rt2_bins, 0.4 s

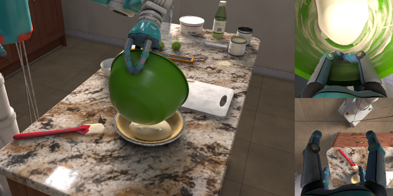R 352 44 231, 0 0 -100, 0 100 0, 126, tips 0 -73 123, 72 0 123, 0 72 123, -72 0 123. L 615 422 254, 57 -50 -66, 23 86 -45, 0, tips 0 7 118, 8 0 121, 0 -7 122, -8 0 122. Camera 1230 194 598, -77 33 -54, 38 93 3

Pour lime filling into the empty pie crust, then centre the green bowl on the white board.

0 128 128 128 128 128 128 0 128 128 128 128 128 128 128 128 128 128 128 128 146 109 110 169 170 132 255 128 128 128 128 128 128 128 128 128 128 128 128
